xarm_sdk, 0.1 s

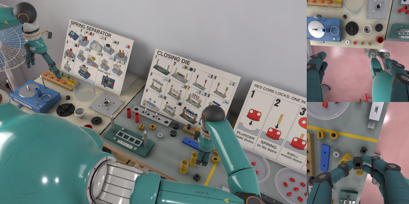R 383 -354 925, 0 0 -100, -97 -24 0, 15, tips 0 -16 145, 12 16 147, -12 16 147. L 309 320 1128, 0 0 -100, 0 -100 0, 126, tips 0 75 145, 12 -74 147, -12 -74 147. Base. Camera -233 -458 1794, 63 33 -70, 49 -87 3
right.set_servo_cartesian([382.7, -353.9, 925.3, -179.8, 0.1, -76.3])
right.set_gripper_position(102)
right.move_thumb(0.0, -16.2, 145.2)
right.move_index(11.5, 16.2, 146.5)
right.move_middle(-11.5, 16.1, 146.5)
left.set_servo_cartesian([309.0, 320.3, 1128.0, 179.9, -0.2, 0.0])
left.set_gripper_position(850)
left.move_thumb(0.0, 75.1, 145.4)
left.move_index(11.5, -74.0, 146.6)
left.move_middle(-11.5, -74.0, 146.6)
base.move(0.0, 0.0, 0.0)

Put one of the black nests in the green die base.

right.set_servo_cartesian([382.7, -310.0, 948.3, -179.8, 0.1, -77.8])
right.set_gripper_position(1)
right.move_thumb(0.0, -5.6, 141.4)
right.move_index(11.5, 7.3, 143.6)
right.move_middle(-11.5, 7.3, 143.5)
left.set_servo_cartesian([309.1, 320.5, 1127.9, 179.9, -0.2, 0.0])
base.move(-0.1, -0.2, 0.0)
